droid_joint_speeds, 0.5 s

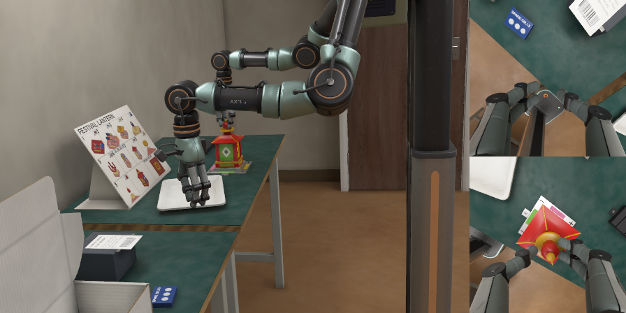R joints 27 18 64 15 -90 43, 558 -396 177, 3 -3 -100, 63 -78 4, 31, tips 0 -24 145, 12 23 147, -12 24 147. L joints 8 27 87 26 -95 131, 457 401 173, 0 0 -100, 68 -74 0, 26, tips 0 22 146, 12 -20 146, -12 -20 146. Torso joints 917. Base. Camera 93 1531 583, 22 -94 -26, -98 -20 -7

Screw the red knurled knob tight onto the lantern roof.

[-0.01, 0.05, 0.00, 0.12, 0.01, -2.10, 0.75, 0.000, 0.000, 0.000, 0.000, 0.000, 0.000, 0.000, 0.000, 0.000, 0.00, 0.00, 0.00, 0.00, 0.00, 0.00, 0.79, 0.000, 0.000, 0.000, 0.000, 0.000, 0.000, 0.000, 0.000, 0.000, 0.000, 0.000, 0.000, 0.000]
